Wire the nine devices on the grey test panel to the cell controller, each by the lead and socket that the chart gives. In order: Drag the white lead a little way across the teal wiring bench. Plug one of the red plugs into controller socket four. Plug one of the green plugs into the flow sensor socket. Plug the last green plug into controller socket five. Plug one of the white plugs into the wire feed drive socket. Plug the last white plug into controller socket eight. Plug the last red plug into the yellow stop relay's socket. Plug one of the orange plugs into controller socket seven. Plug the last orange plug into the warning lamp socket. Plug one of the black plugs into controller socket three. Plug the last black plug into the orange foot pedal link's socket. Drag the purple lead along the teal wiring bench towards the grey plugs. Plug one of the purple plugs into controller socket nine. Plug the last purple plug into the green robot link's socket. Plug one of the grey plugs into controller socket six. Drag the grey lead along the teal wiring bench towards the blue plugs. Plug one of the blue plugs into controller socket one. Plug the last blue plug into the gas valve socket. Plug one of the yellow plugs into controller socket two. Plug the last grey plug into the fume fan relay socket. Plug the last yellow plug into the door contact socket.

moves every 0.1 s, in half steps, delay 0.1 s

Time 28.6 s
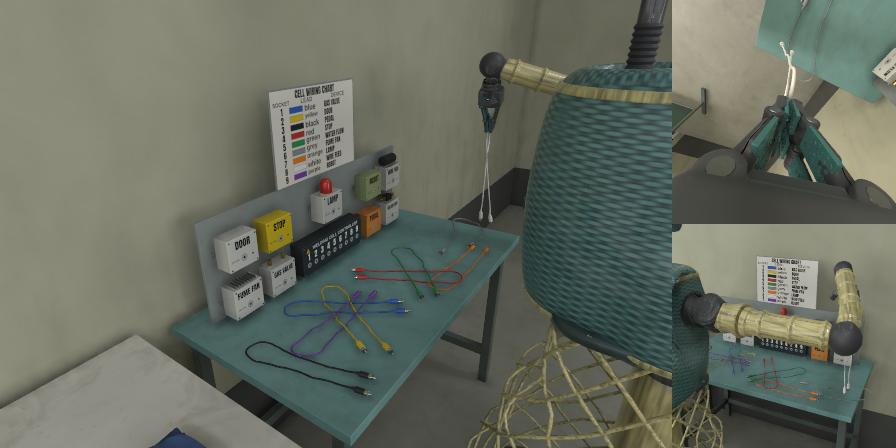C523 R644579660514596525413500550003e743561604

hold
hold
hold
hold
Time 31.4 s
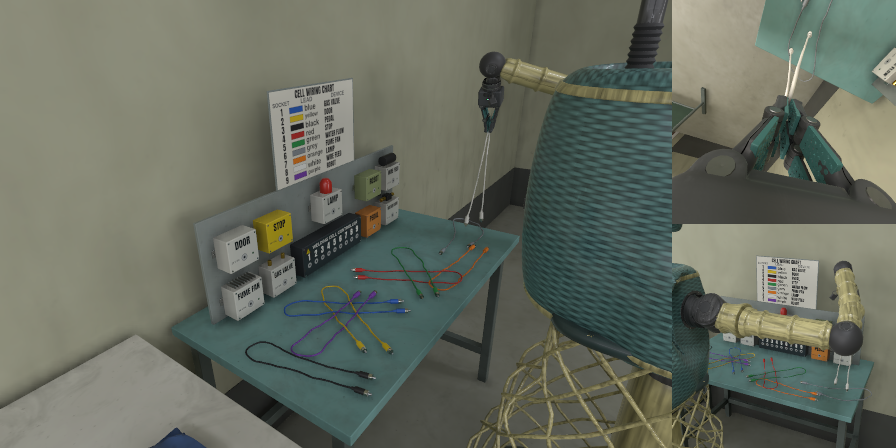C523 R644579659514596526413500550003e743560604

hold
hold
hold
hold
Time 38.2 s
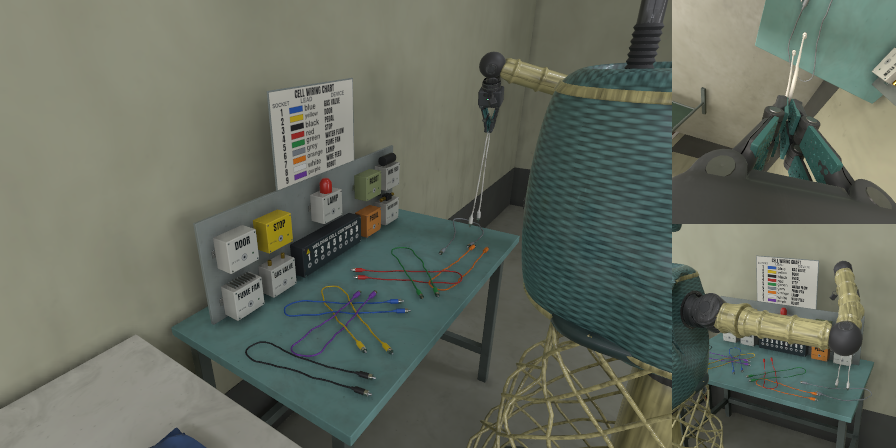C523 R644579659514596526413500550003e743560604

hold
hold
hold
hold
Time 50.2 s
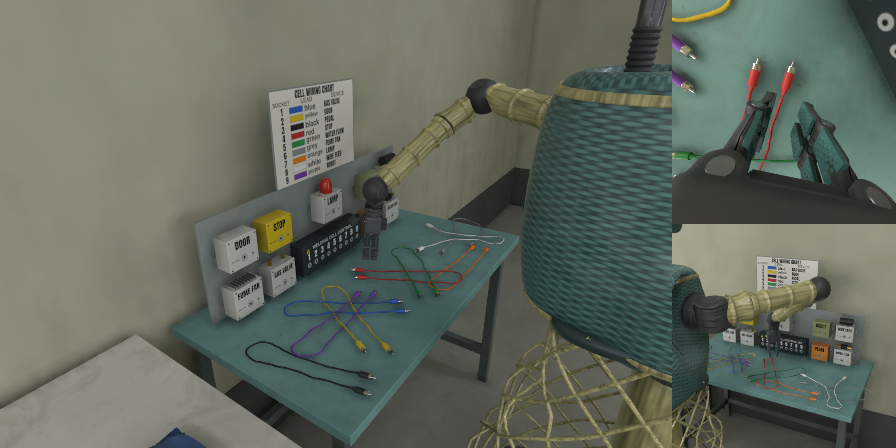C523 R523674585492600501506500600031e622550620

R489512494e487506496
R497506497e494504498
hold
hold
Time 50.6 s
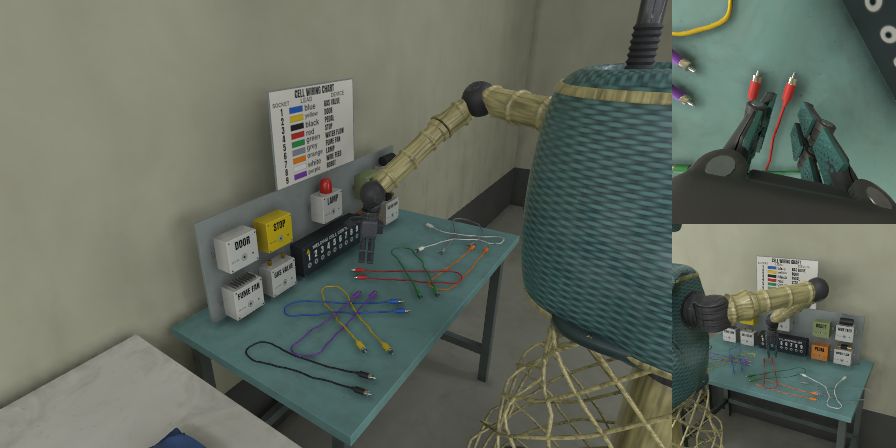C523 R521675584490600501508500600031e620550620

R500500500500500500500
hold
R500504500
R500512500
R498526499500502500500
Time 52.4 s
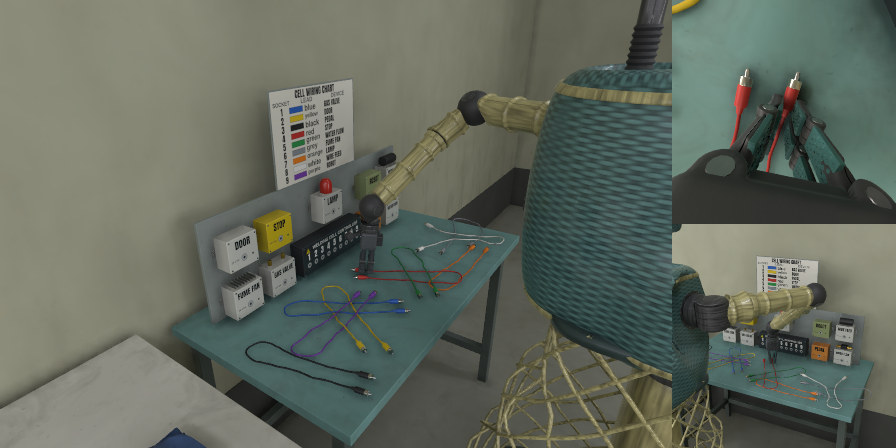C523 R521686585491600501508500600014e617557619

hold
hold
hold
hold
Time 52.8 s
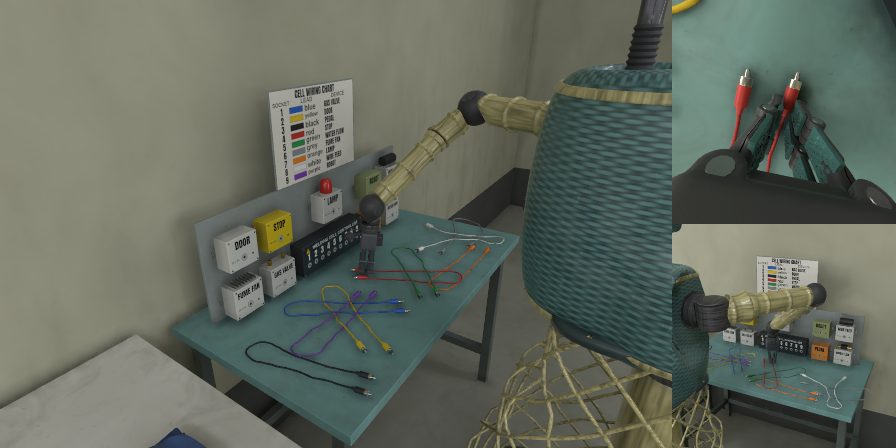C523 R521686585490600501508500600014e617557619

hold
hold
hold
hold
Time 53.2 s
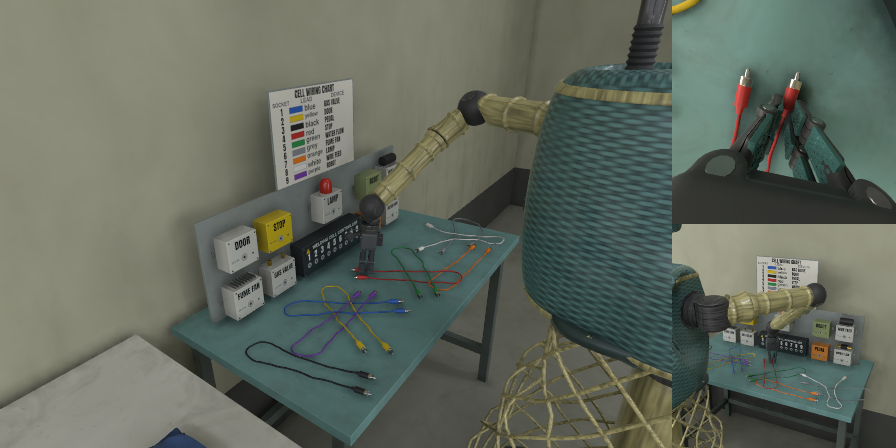C523 R521686585490600501508500600014e617557619

hold
hold
hold
hold
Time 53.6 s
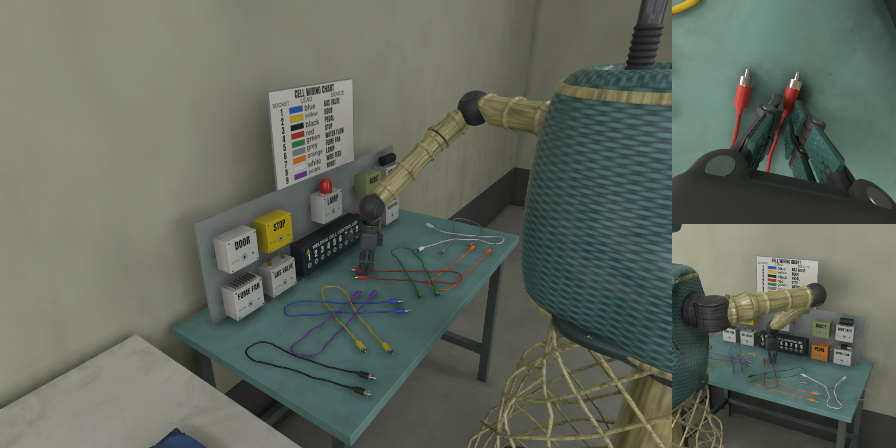C523 R521686585490600501508500600014e617557619

hold
hold
hold
hold
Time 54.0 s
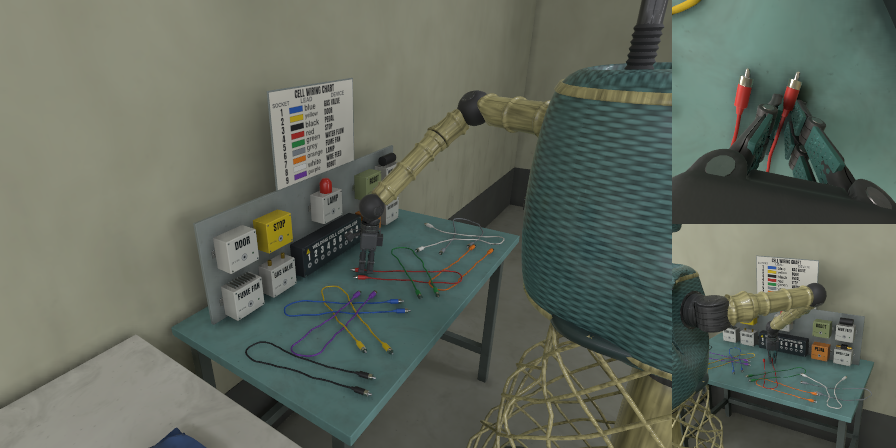C523 R521686585490600501508500600014e617557619

R501492498
R501480498
R498458499500504500500
R499440496500512500500e513468504
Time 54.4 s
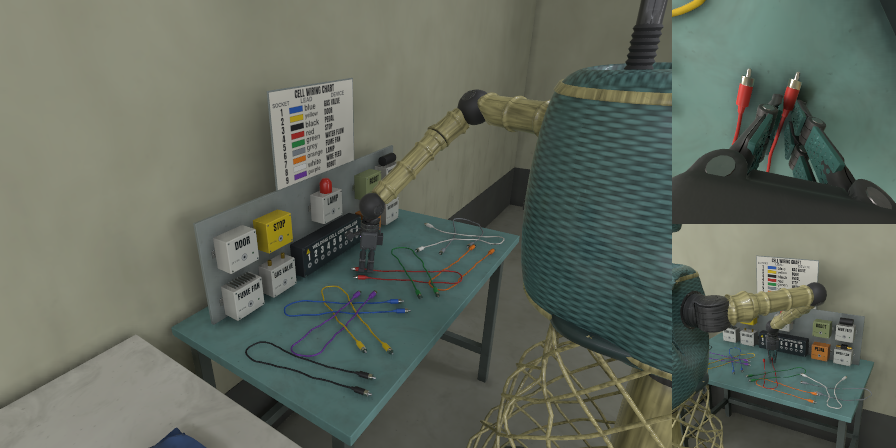C523 R521685585490600501508500600014e617556619

R495432490500528500500e513466504
R493434483499544497500e503462499
R484446484499554497500e484466490
R472464489499556496500e475480487
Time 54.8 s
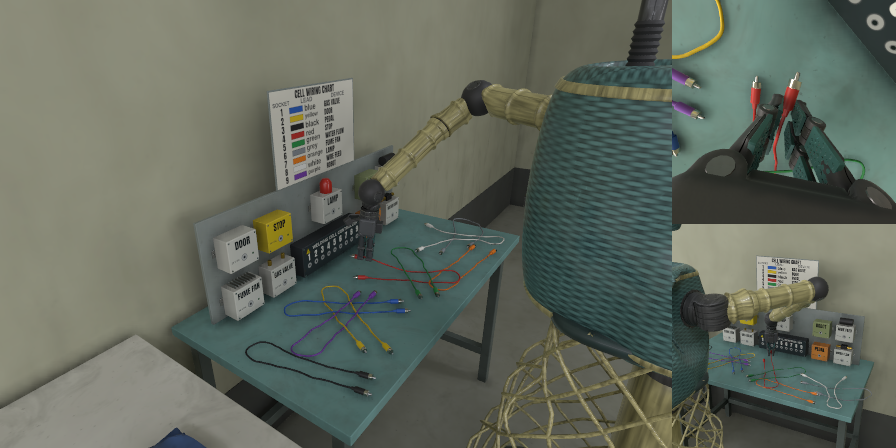C523 R520671583491600502528500596014e619548619

R453494507499546497500e463508485
R440526526501530498500e453532482
R442542535500516500500
R451540532
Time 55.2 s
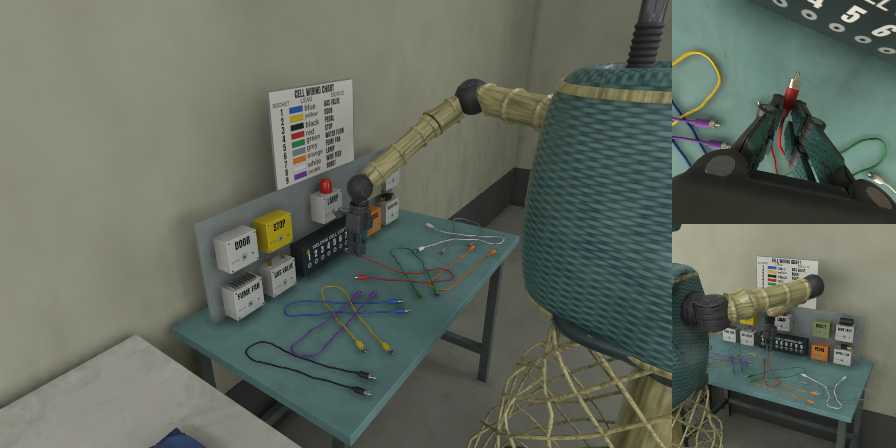C523 R511669584494600504558500581014e611549616

R467526523
R481516513
hold
R496504499
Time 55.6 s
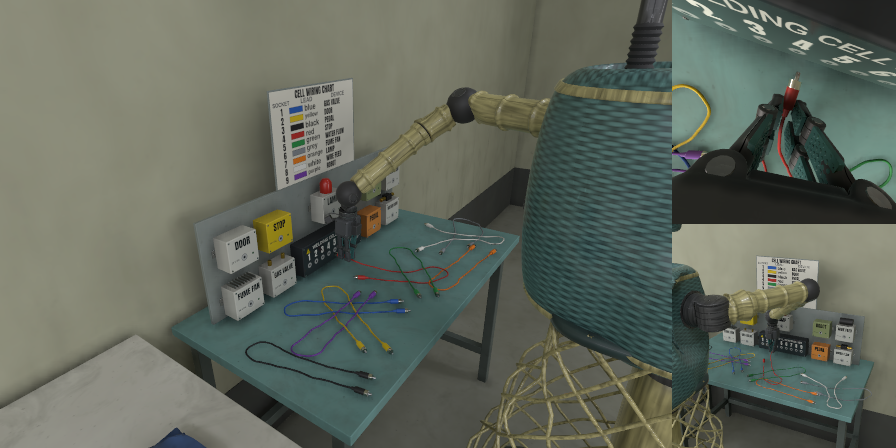C523 R504675590494600504560500580014e606554613

R498500499
hold
R502498501
hold
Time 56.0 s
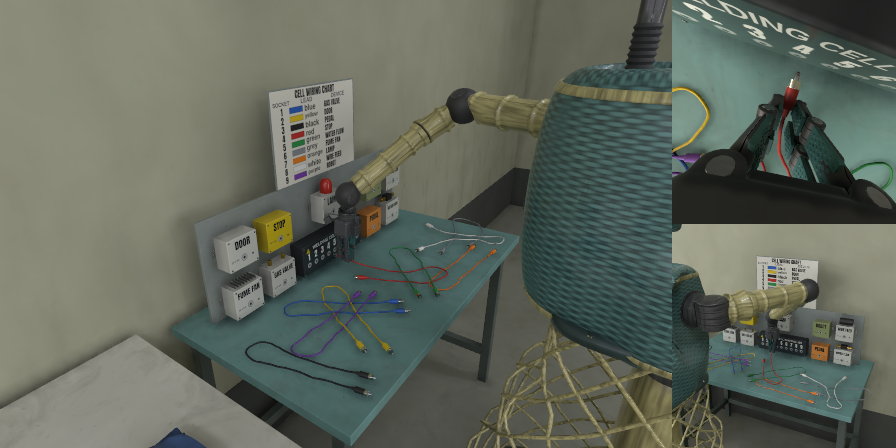C523 R503676590494600505560500580014e605554613

hold
hold
R492500499
R485500499502500501500
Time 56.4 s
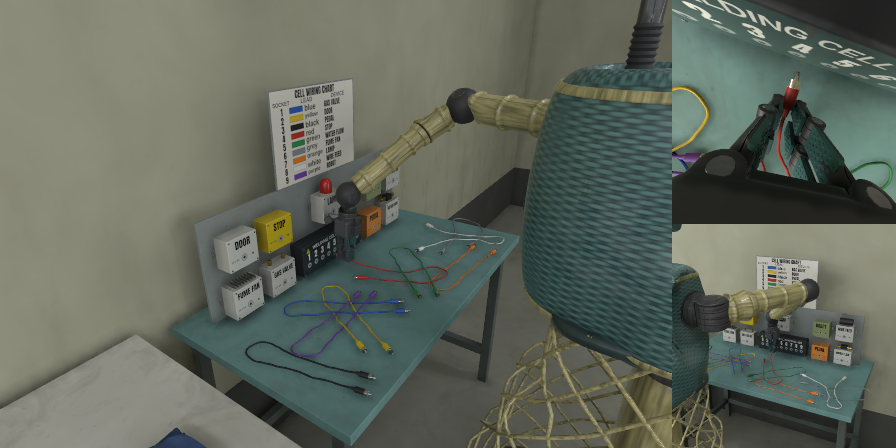C523 R503676590493600504560500580014e605554613

R480500502e491508495
R480500504
R484500505501502503500
R487500508
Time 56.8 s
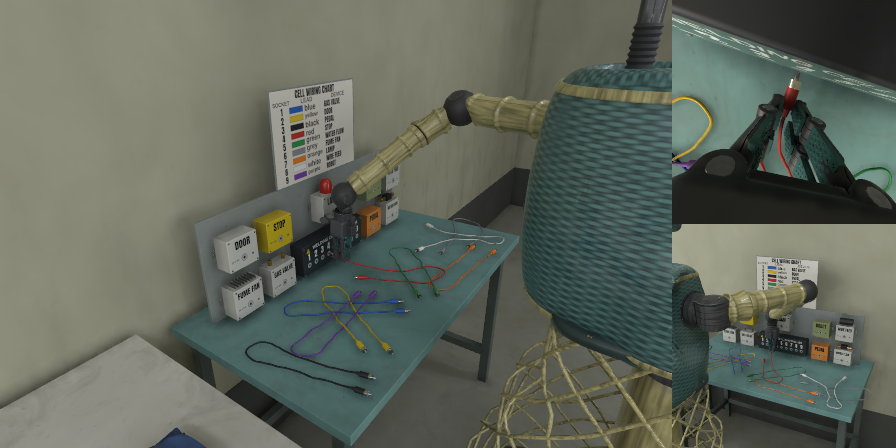C523 R499676590493600505560500580014e603556612

R488498511
R485500512
R485500512
R483498513
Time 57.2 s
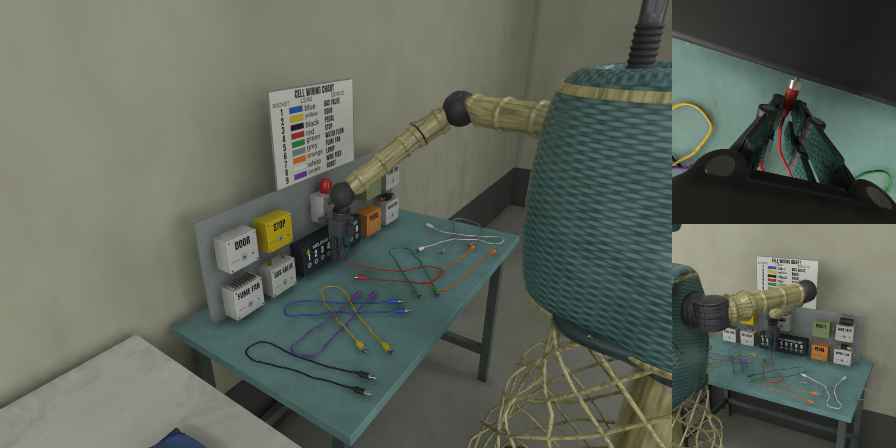C523 R498676591493600505561500579014e602556611

hold
hold
R497498503
R503498499
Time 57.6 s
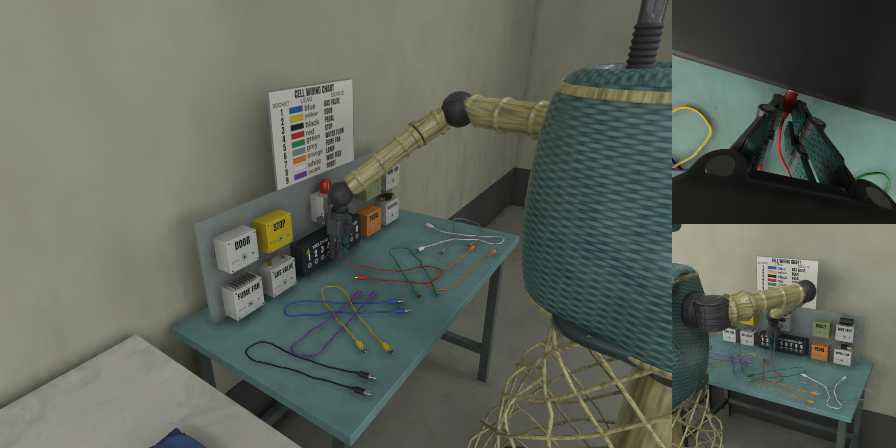C523 R497676592493600505561500579013e601556611

R503498497
hold
hold
R498498499
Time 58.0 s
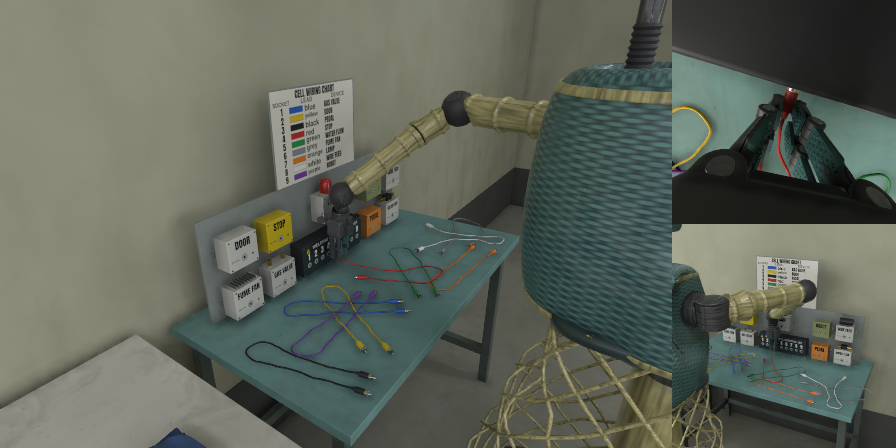C523 R497676592492600506561500580013e601556611

R494500504
R491500508500500500500
R489500509e498508499
R488500511
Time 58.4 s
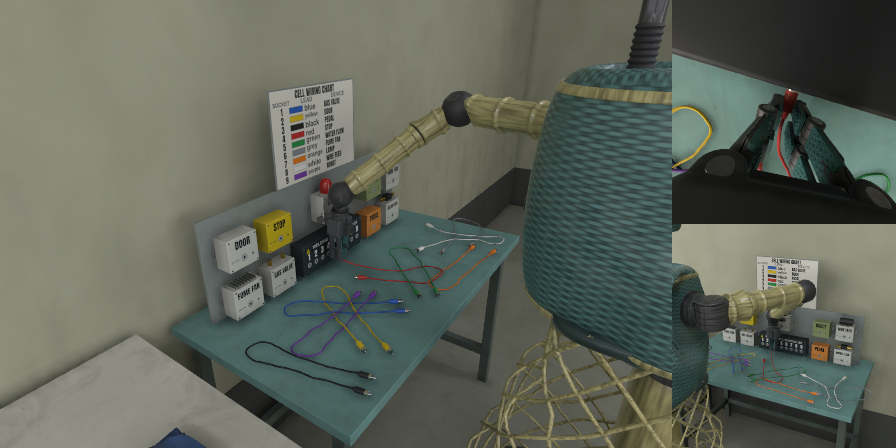C523 R497676592493600505561500580013e601556611

R487500508
R494500504
R500500500
R501500498
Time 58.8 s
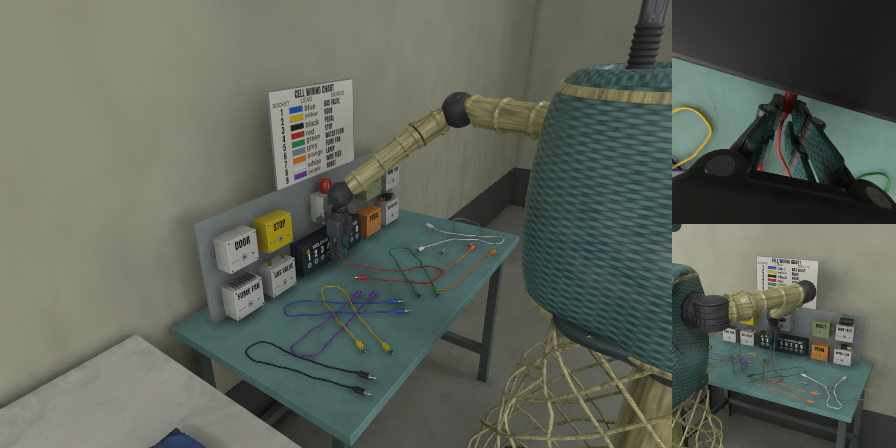C523 R497676592493600505561500579013e601557611

hold
R500498500500500500500
hold
hold
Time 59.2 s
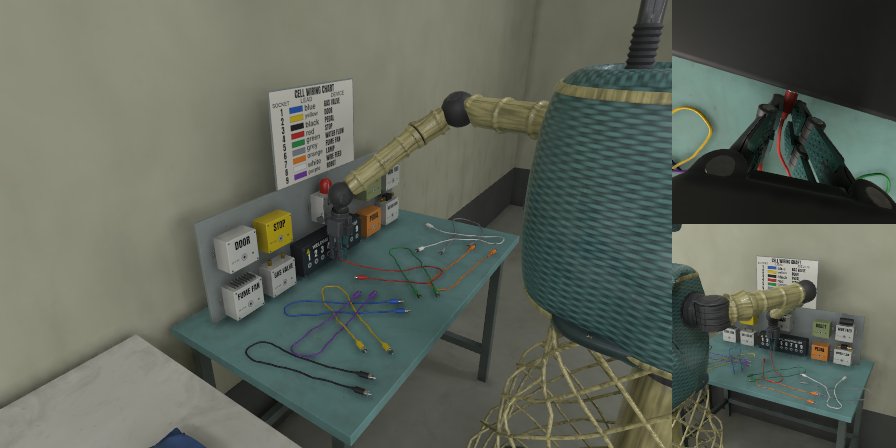C523 R497676592493600505561500579013e601556611

R500500500500500500510
hold
hold
hold
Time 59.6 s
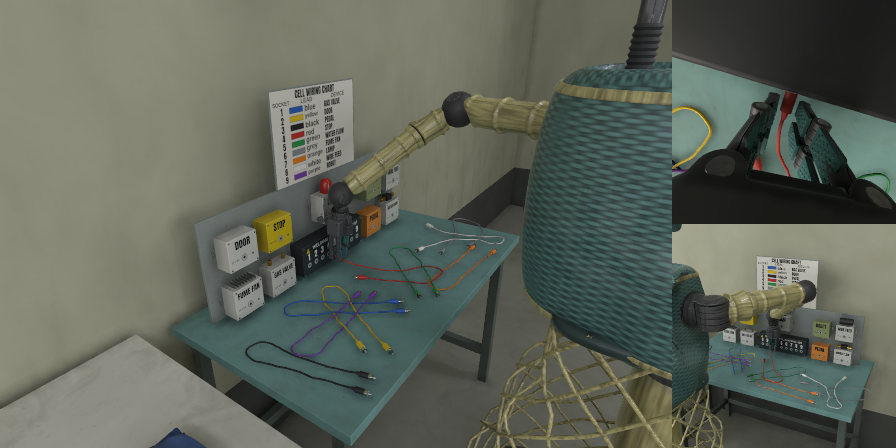C523 R497676592493600505561500579024e601556611

hold
hold
R501498498501500503500
R503496497503498503500
hold
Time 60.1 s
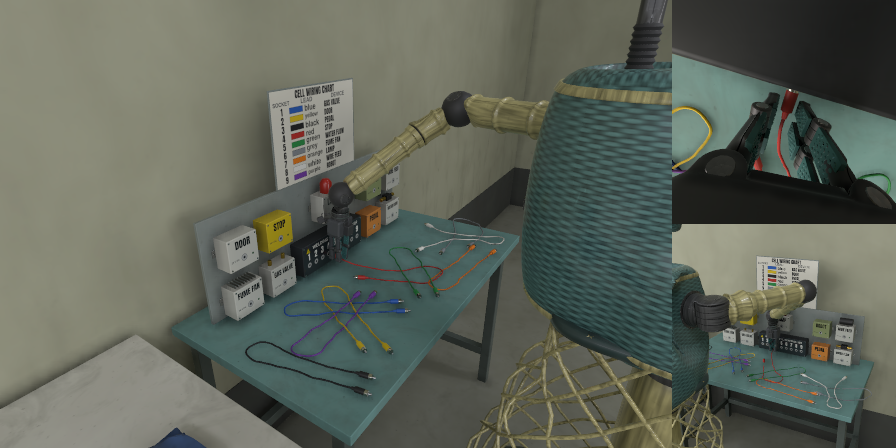C523 R497676592492600506561500580024e602556611

hold
hold
R501500498500500500476
R501500498
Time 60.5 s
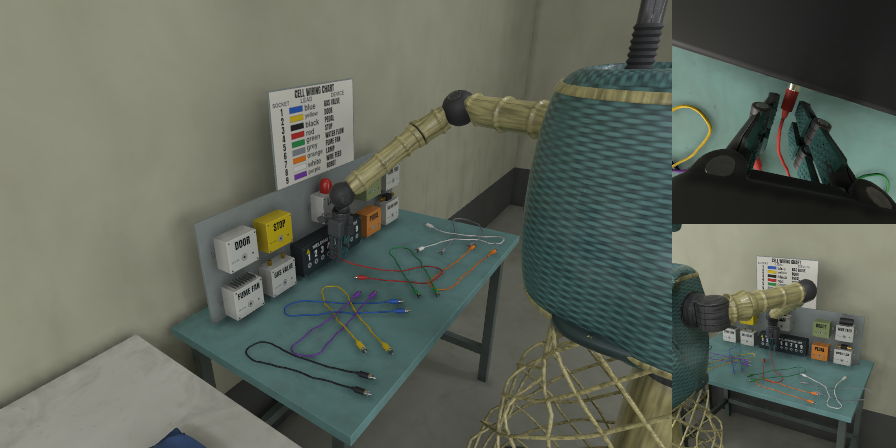C523 R497676592492599506560500580024e602555611

hold
hold
hold
hold
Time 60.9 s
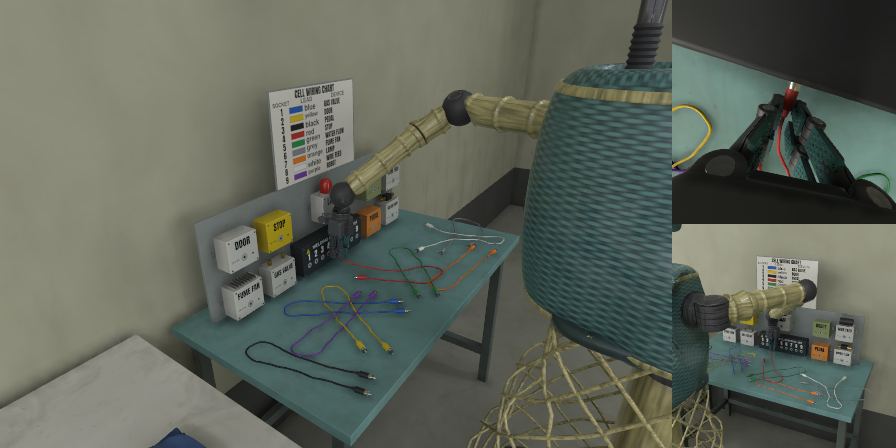C523 R497676592492599506560500580014e602555611

hold
R495500503
R492500506
R489500509498500499500
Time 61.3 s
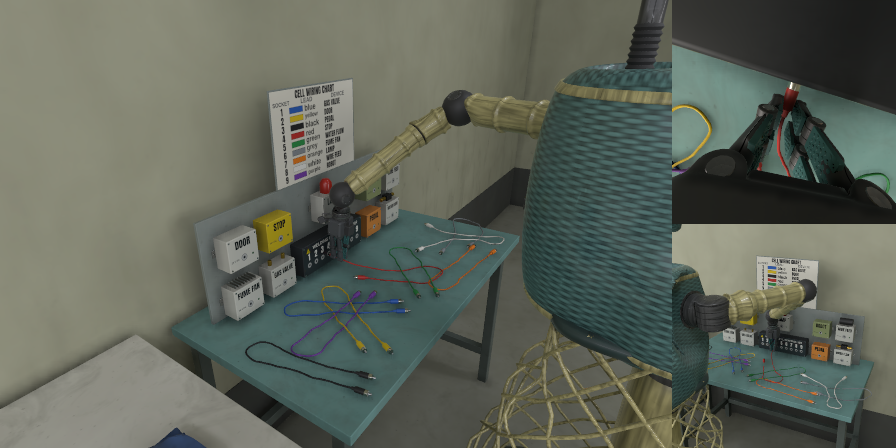C523 R497676592492599506560500580014e602555611

R486500510500500500500
hold
hold
R494500504e504506506
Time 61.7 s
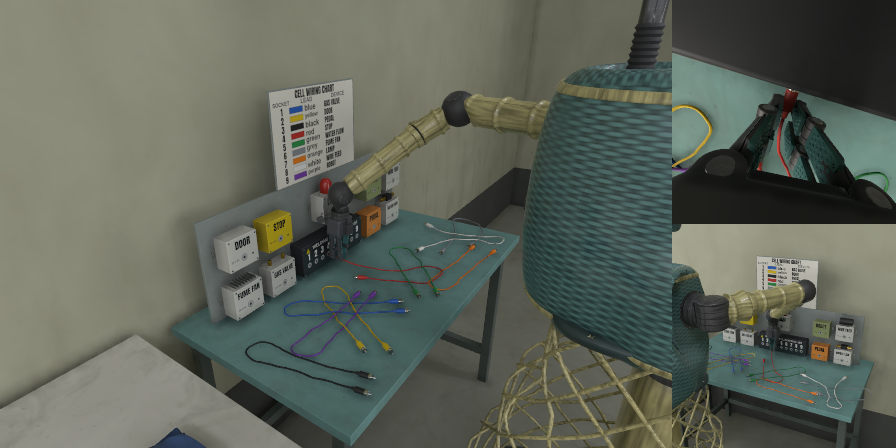C523 R497676592494600505560500580014e601556611

R500500500e507504504
R501500498e505500504
Re501498503
hold
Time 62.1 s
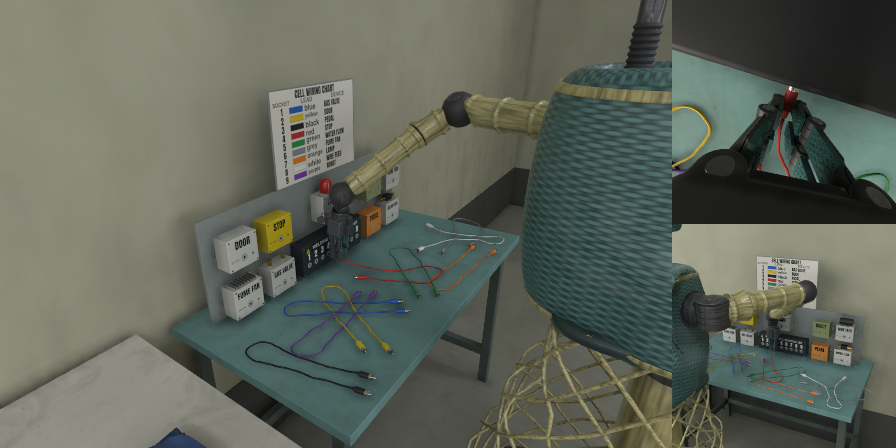C523 R497676592492600506560500580013e602556611

hold
hold
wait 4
R497500501
R492500504
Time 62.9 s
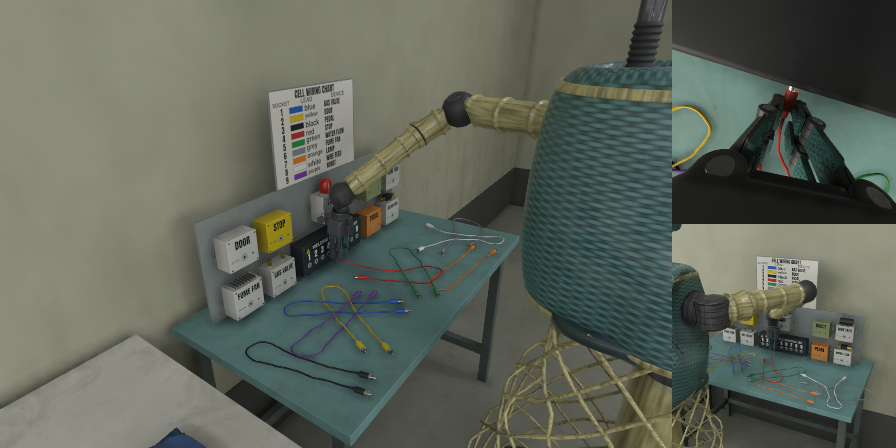C523 R497676592492600506560500580013e602556611

R489502507500500500500
R486502510
R486502510
hold
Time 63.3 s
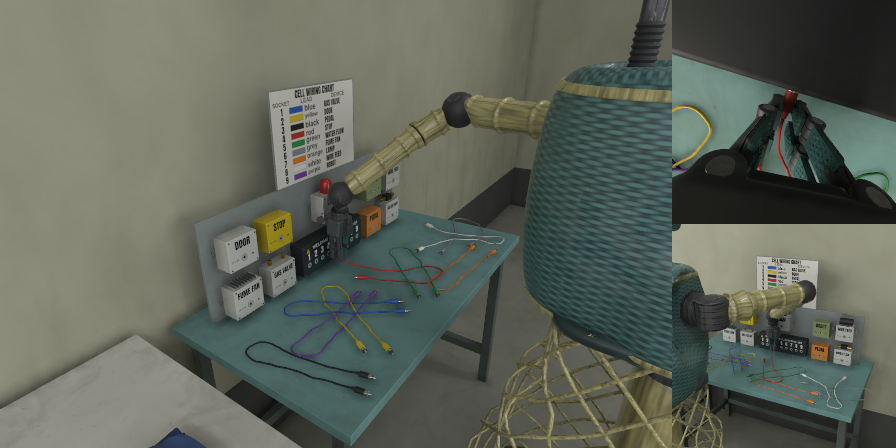C523 R497676592494600505560500580014e601557611

R495500503
R501500498
hold
hold
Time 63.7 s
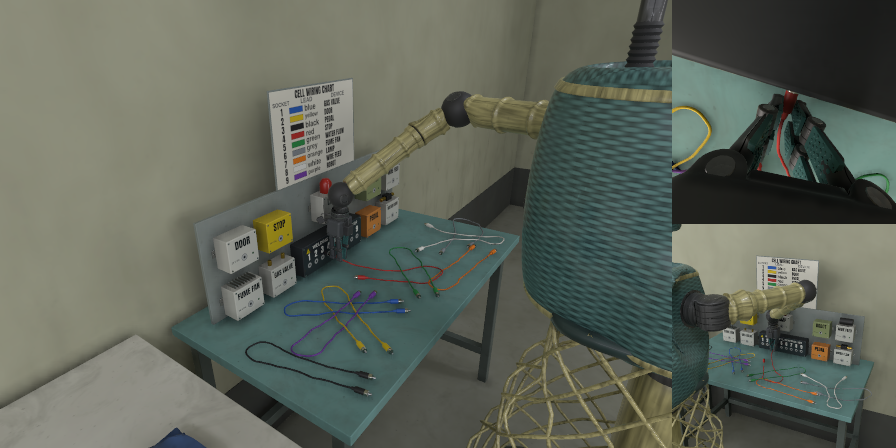C523 R497677592493600506560500580013e601556611

R501500498500500500510
hold
hold
R500498500
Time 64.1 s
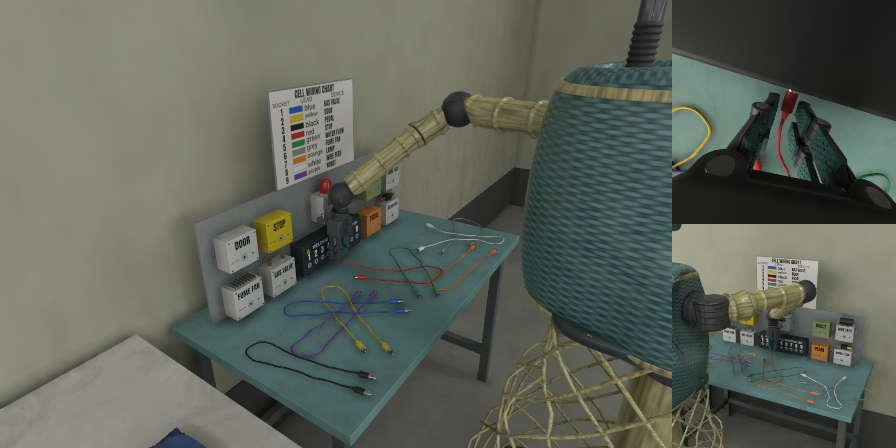C523 R497677592493600506560500580024e601556611

hold
hold
hold
R503498497501500503500
R504498495
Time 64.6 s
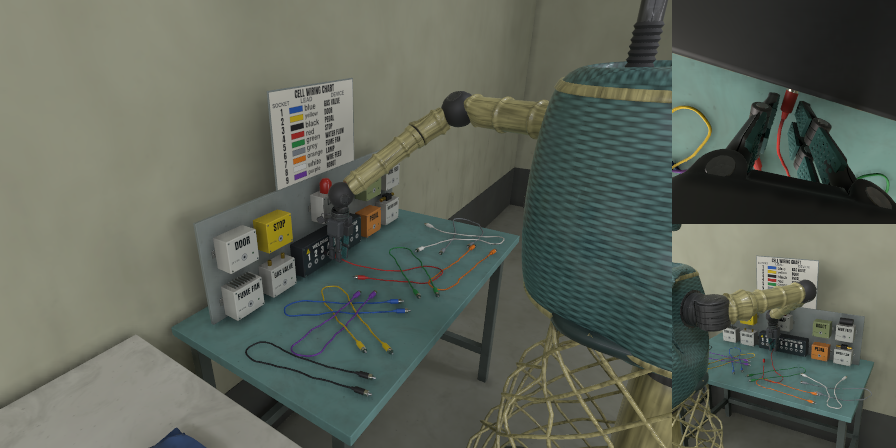C523 R497676592493600506560500580024e602556611

R503498497
hold
hold
R501500498500500500476
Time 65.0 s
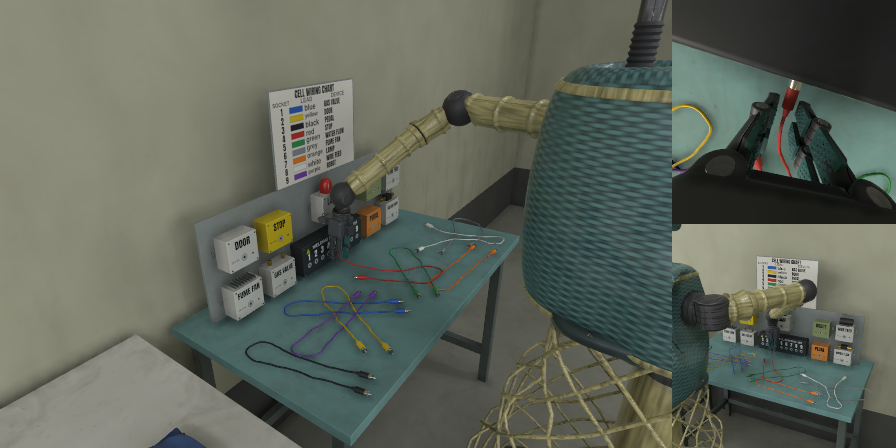C523 R497676592492599506560500580024e602555611

hold
hold
R500498500
hold
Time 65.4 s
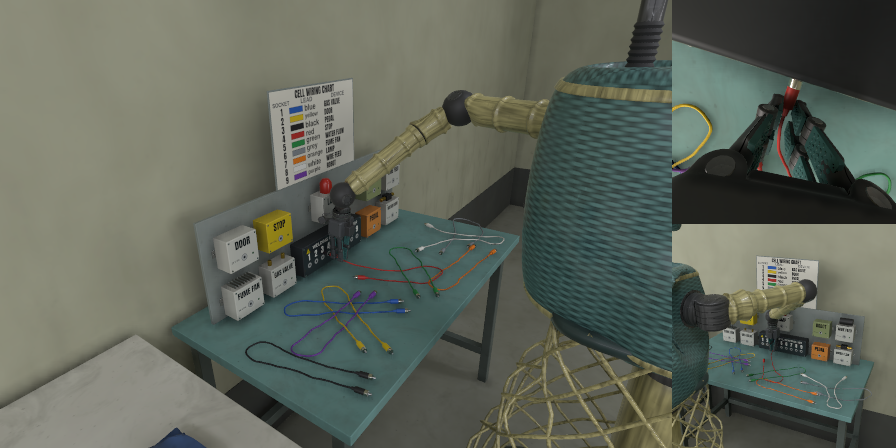C523 R497676591492599506560500580014e602555611

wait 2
R497498501500500500500
R495498503499500497500
R489500507
R486500510
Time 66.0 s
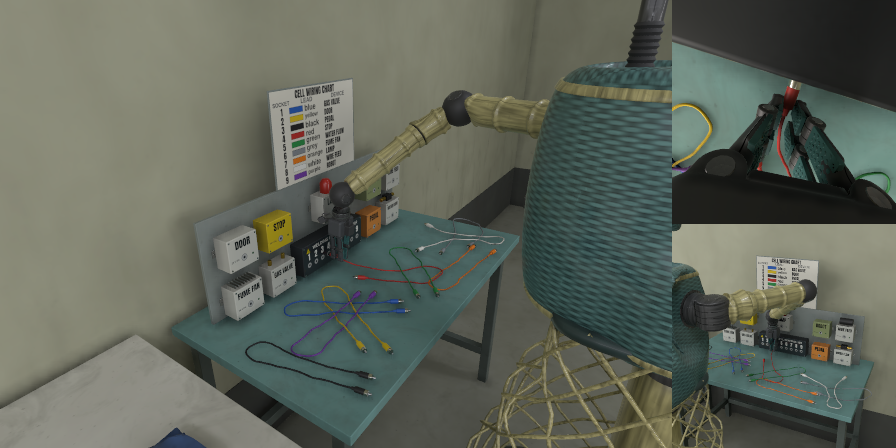C523 R497676592493600505560500580014e602556611

hold
hold
R495500503
R501500498e509502505
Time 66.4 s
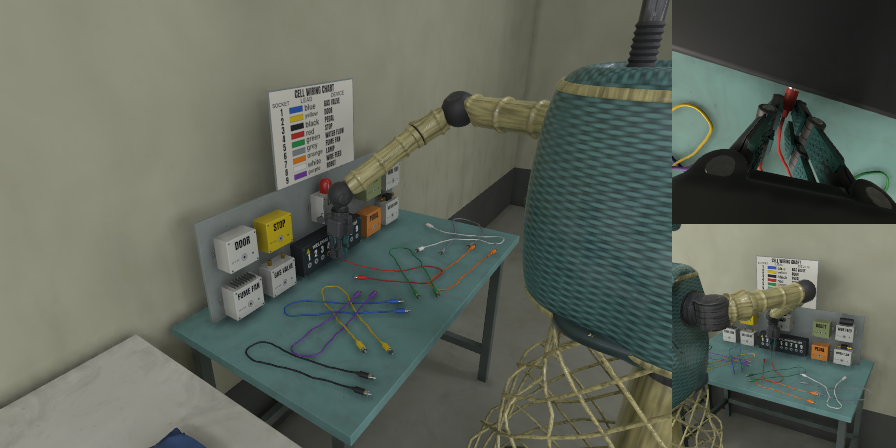C523 R497676592494600504560500580014e601556611

Re504502506
R501500498
R501498498
hold
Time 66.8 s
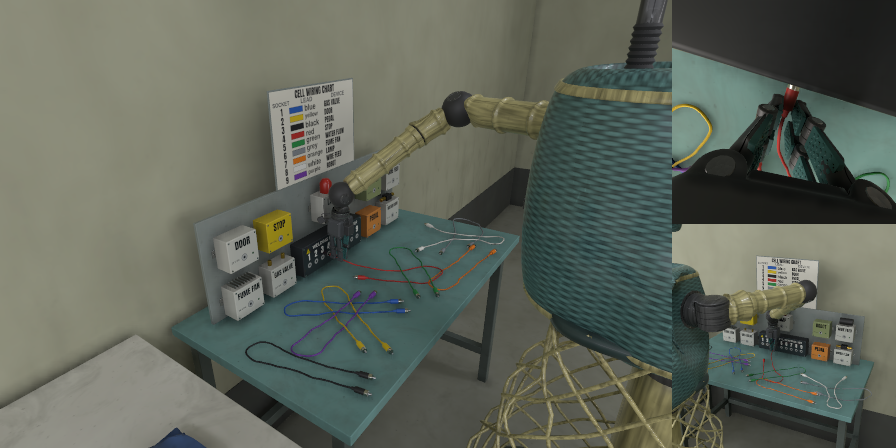C523 R497676592493600505560500580013e602556611

hold
R501496498
R500494500
R497494501
R496492501
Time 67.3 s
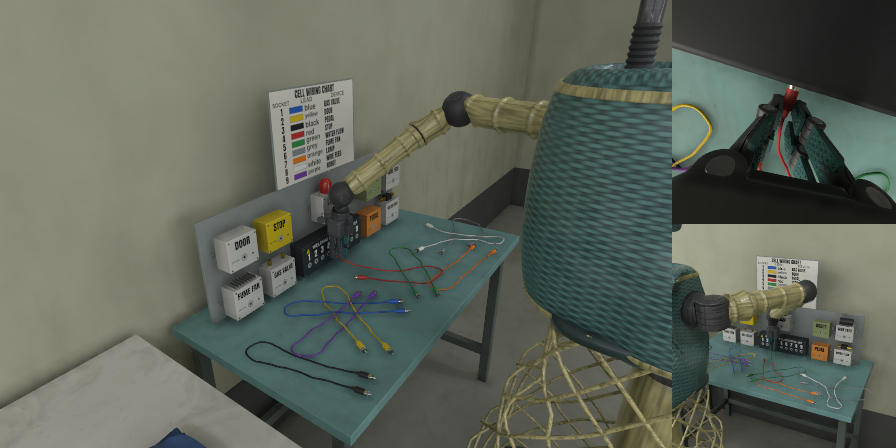C523 R497676592493600505560500580013e602556611

hold
R497494501
R498494499
R501494498
hold
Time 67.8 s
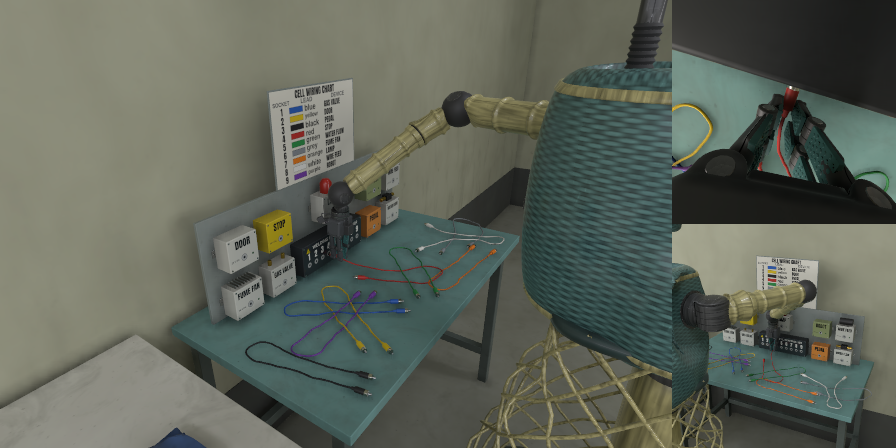C523 R497676592494600505560500580013e602556611

hold
R501494498502498501510
R501494498502498501509
R501496498
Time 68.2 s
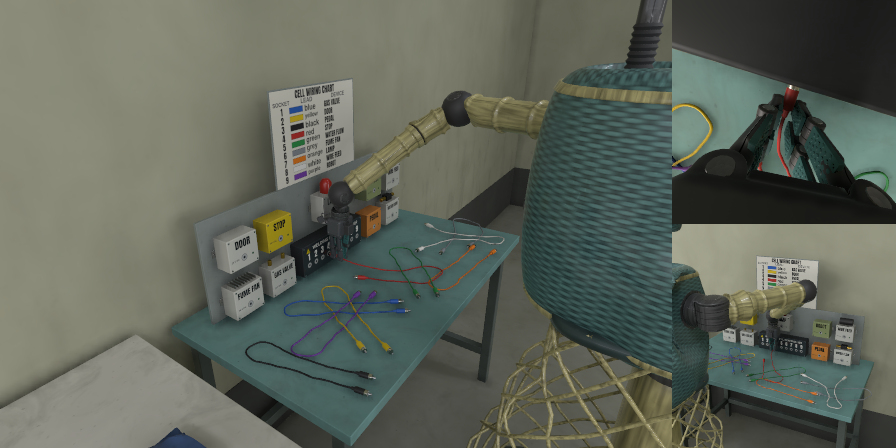C523 R497676592494600505560500580018e601555611

hold
hold
hold
hold
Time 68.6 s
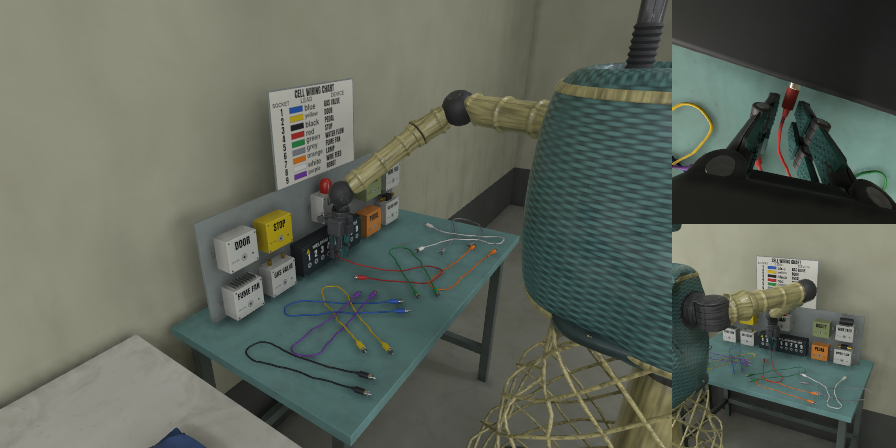C523 R497675592493600506560500580023e602555611

hold
R501488498
R503476497
R514458490e521478511
R530450479500500500506e531466515
